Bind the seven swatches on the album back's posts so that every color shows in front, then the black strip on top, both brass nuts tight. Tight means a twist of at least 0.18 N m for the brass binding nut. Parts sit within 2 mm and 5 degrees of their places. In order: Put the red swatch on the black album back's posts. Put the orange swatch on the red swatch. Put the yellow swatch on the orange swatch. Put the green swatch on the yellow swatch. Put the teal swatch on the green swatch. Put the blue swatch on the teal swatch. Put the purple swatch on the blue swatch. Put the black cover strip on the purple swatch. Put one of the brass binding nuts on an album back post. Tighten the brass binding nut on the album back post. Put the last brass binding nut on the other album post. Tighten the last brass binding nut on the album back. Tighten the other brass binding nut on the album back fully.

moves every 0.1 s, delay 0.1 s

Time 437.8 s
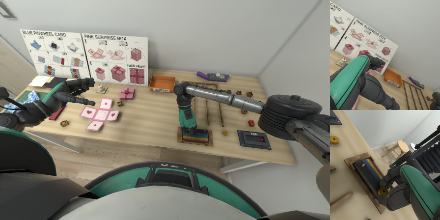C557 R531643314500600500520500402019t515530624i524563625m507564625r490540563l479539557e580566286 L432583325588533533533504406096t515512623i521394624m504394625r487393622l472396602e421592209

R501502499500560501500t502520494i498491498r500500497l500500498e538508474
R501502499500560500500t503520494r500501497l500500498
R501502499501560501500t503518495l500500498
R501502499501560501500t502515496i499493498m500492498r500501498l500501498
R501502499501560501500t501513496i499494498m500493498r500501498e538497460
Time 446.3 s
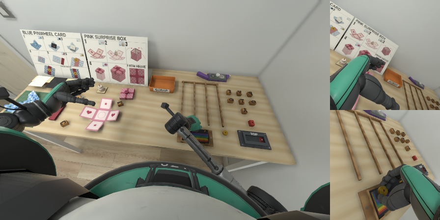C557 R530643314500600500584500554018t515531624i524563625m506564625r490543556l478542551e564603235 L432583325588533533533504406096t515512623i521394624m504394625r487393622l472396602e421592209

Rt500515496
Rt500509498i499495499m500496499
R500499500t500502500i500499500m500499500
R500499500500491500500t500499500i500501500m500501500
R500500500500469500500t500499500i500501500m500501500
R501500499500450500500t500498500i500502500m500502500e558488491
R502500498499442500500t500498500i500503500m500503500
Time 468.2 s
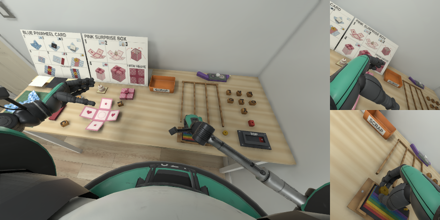C557 R530644314500600500502500600016t514532624i524561625m506566625r490543556l478541551e596593233 L432583326588533533533504406096t515512623i521394624m504394625r487393622l472396602e421592209

R502499500500497500500t500499500i500501500
R502500500499480500500t500499500i500502500m500501500
R502500500499461500500t500498500i500502500m500502500e535471514
R502499500500450500500t499496500i500503500m500504500
R502499500500448500500i500503500m500502500
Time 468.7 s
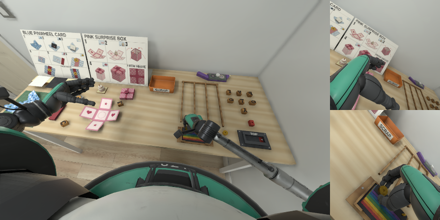C557 R530644314500600500476500597022t515529624i524565625m506568625r490543556l478541551e602587236 L432583326588533533533505406096t515512623i521394624m504394625r487393622l472396602e421592209

R501499500499449501500
R501498501499453501500i500501499m500499500
R500497502500468502500t500499500r500499501l500499501e508479524
R500498501500485502500t501499500i500501500r500500503
Rr500499504l500499504
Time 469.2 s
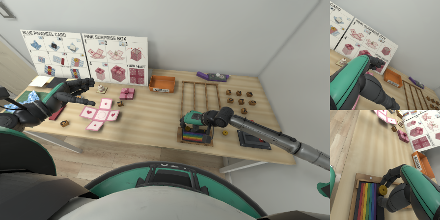C557 R531643314501600500414500550028t514526624i524568625m506570625r490543556l478541551e613572249 L432583325588533533533504406096t515512623i521394624m504394625r487393622l472396602e421592209

Rr500497505
R499499500500500500500m500498500r500498507l501499507
Rt500504501i500496501m500495500
R499500499m500495500
R500500499t500504500i500495500m500495500
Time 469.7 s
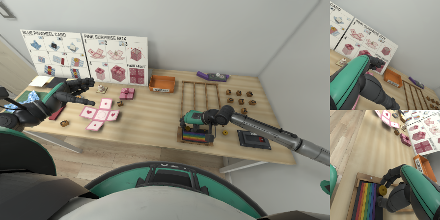C557 R531643314500600500412500547027t515526624i524568625m506567625r490540565l479539558e613571250 L432583325588533533533505406096t515512623i521394624m504394625r487393622l472396602e421592209

Rt500505500i500494500m500499500
Rt501509497i499494498m500495498
R500500499500501500500t502520493i498490496m500490495r500500497l500500498
R500501499500515499500t502523492i498489496m499488495e496511486
R500501499500532499500t502522492i498488496r500500497l501500497
R500501499500531500500t503524491i498488496m499487495r500500497
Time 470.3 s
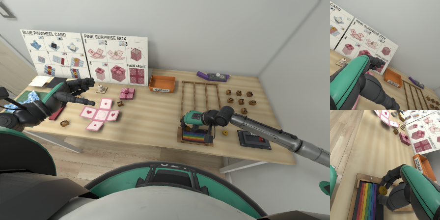C557 R530643313500600500415500553018t515531624i524563625m506564625r490541563l479539558e613573248 L432583325588533533533504406096t515512623i521394624m504394625r487393622l472396602e421592209

Rt506527489i497487495m500485493l501501498
Rt507530487i497486495m500483492r500500497l500500498
Rt508531486i497485494m499482491l500500498
R501500500500502500500m499482492r500500497l500500498
R501501500500516500500t507530487i498485495l500501498
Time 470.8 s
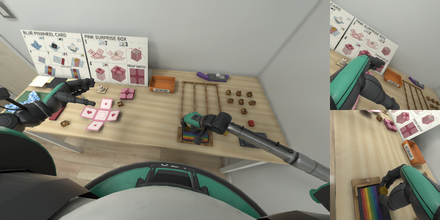C557 R530644313500600500433500574017t513532624i524562625m506565625r490540560l479540554e611577243 L432583326588533533533504406096t515512623i521394624m504394625r487393622l472396602e421592209

R500502500500533500500i498486495r499501498l500501498
R501502500501531500500t506529488m499483493
R501501500501516499500t506527489i497488496m498484493l500501499
Rt507526490i497489496r500501499l500501499
Rt507525490m499484493
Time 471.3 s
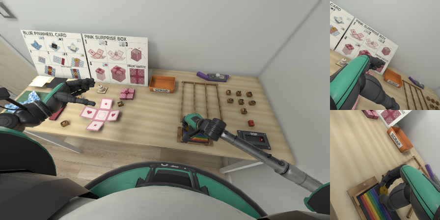C557 R530644314499600501462499592016t513532624i524561625m506565625r490541557l478541552e606584237 L432583326588533533533505406096t515512623i521394624m504394625r487393622l472396602e421592209

Rr500501499
R502502500499502500500t506524491m500485494r500502499
R501502500500516500500t505525490
R501502500500533500500
R501501500500531500500
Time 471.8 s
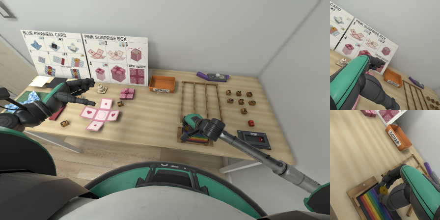C557 R530644313500600500469500595017t514532624i524562625m506565625r490543556l478542551e604586236 L432583326588533533533505406096t515512623i521394624m504394625r487393622l472396602e421592209

R502501500500516499500t506526490i498488496m499484493
hold
hold
R502502500500522500500
R501502500500540500500
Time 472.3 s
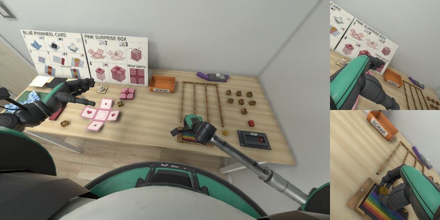C557 R530644314500600500496500600017t514532624i524562625m505565625r490543556l478542551e597592233 L432583326588533533533504406096t515512623i521394624m504394625r487393622l472396602e421592209

R501501499500533500500
R501501499500514499500t509525490
hold
hold
R503501499499510500500t512524491
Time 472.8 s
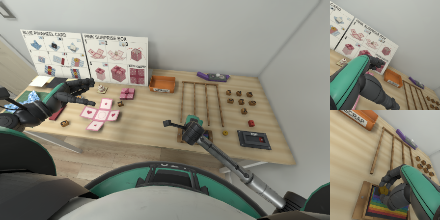C557 R530644314500600501534499594015t511532623i525561625m505565625r490543556l478542551e586598231 L432583326588533533533504406096t515512623i521394624m504394625r487393622l472396602e421592209

R503502499499519500500
R503502499499516499500
hold
Rt511523491i496489496m501486494
R503502499500501500500
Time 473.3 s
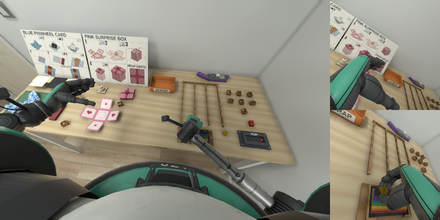C557 R530644314500600500549500587015t512532623i525561625m505564625r490543556l478542551e580600232 L432583326588533533533504406096t515512623i521394624m504394625r487393622l472396602e421592209

hold
hold
R502502499499522500500e478507505
R502502498499540500500t512524491m499485494
R501501498500533499500
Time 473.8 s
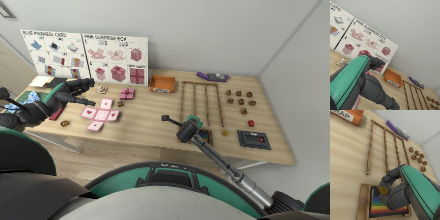C557 R530644314499600501557500582016t513532624i525562625m507564625r490543556l478542551e577601232 L432583326588533533533505406096t515512623i521394624m504394625r487393622l472396602e421592209

R501501498499515499500
hold
hold
Rt509519494i497491497m499488495
R502500498t503506499i499497499m500496499
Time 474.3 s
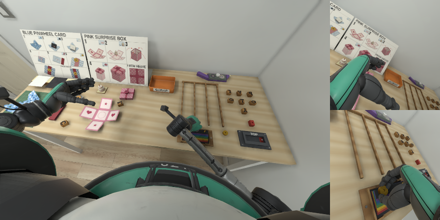C557 R530644314500600500578500562016t513532624i525562625m506565625r490543556l478542551e567603234 L432583325588533533533504406096t515512623i521394624m504394625r487393622l472396602e421592209

Rt500499500i500501500m500501500
Rt500499500
Rt501499500i500502500m500502500
R501498499t501498500i499501500m500503500
R501488499500500500500t500494500i499505500m500506500r500499501l500499501
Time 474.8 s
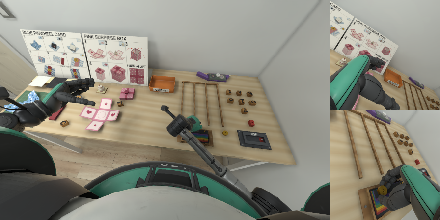C557 R530644314500600500579500561021t513529624i526565625m506566625r490543556l478542551e567603234 L432583326588533533533504406096t515512623i521394624m504394625r487393622l472396602e421592209

R502476500500497500500t501493500i499506500r500499502
R510471500500482500500m500502500r500498506l501498505e528494499
R520474500500466500500t501498500i499502500r500499504l501499504e554486493
R530484499500453500500t501500500r500499506e575474485
R534493498499446500500r500499505l501499503e584460482
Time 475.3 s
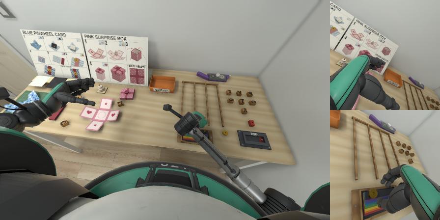C557 R535634313500600500562500578034t514522624i524571625m506571625r490541561l479540555e578601233 L432583326588533533533504406096t515512623i521394624m504394625r487393622l472396602e421592209

R536498498499444500500r500498503e585444484
R535499498499444501500r500500502l500499502e577432491
R532499498500448501500r500500501l500500502
R531499499500452502500
R529498500499457502500
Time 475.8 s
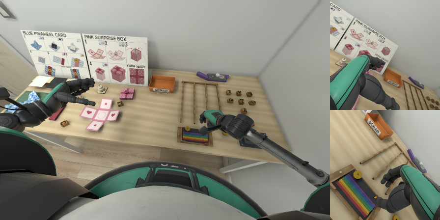C557 R551632312502600499472501596034t515522624i524571625m506571625r490540565l479539558e616574227 L432583326588533533533505406096t515512623i521394624m504394625r487393622l472396602e421592209

R528498501500461501500
R526499501500464501500
R526500500500464501500
R527500500499461501500
R527501500499458501500
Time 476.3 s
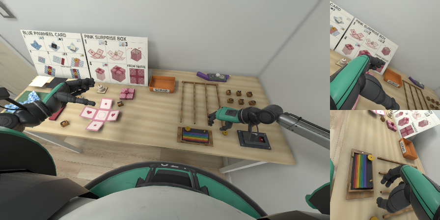C557 R565632311501600500417501556034t515522624i524571625m506571625r490540566l479539559e625556231 L432583326588533533533505406096t515512623i521394624m504394625r487393622l472396602e421592209

R528506500499452501500
R529513499499448501500
R527518499499447501500
R523521499499449500500
R514515499499465499500
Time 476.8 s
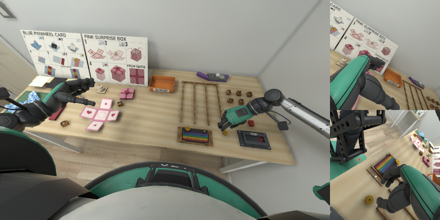C557 R579637311500600501403500475034t515523624i524571625m506571625r490540566l479539559e619565243 L432583326588533533533505406096t515512623i521394624m504394625r487393622l472396602e421592209

R505507499499484499500
R501501500
hold
hold
R500506500499504500500
